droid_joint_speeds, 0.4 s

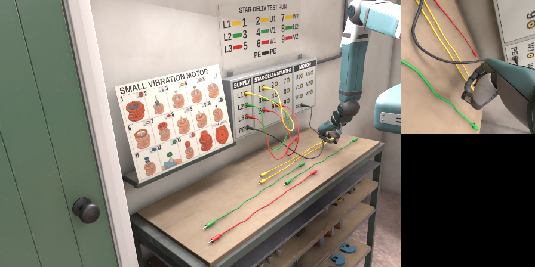R joints 33 67 111 -41 -37, 486 -281 900, -3 -41 -91, 100 -7 -1, 0, tips 17 40 106, 19 51 108, 7 44 68. Torso joints 870. Camera -183 1025 1472, 72 -61 -33, -66 -74 -9

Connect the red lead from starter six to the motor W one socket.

[-0.22, 0.17, -0.74, 0.55, 0.00, 0.95, 0.000, -0.027, 0.005, -0.003, 0.033, 0.003, -0.001, -0.001, 0.011, 0.000]
